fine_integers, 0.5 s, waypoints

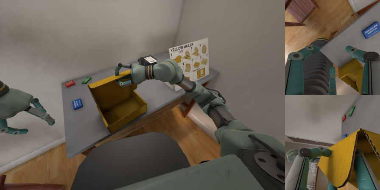R 499 20 229, 36 90 -24, -29 -14 -95, 0, tips 0 -11 133, 5 4 132, -6 4 131. L 363 330 170, 0 0 -100, 98 18 0, 77, tips 0 47 146, 40 -23 146, -41 -23 147. Base. Camera 102 -17 504, 67 -15 -73, -22 -97 0
49919,2000,22905,-17362,5367,-1147,0,0,-1071,13303,456,390,13157,-564,386,13139,36338,32955,17032,-20171,-24081,6,7711,0,4665,14620,3987,-2320,14647,-4069,-2330,14692,0,0,0

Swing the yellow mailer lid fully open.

64147,1362,23909,-19171,9030,1142,1225,0,885,11699,-1514,-882,10925,1484,-816,10953,36364,32957,17018,-20164,-24076,6,7740,0,4667,14616,3996,-2318,14640,-4066,-2321,14698,-5,3,-3
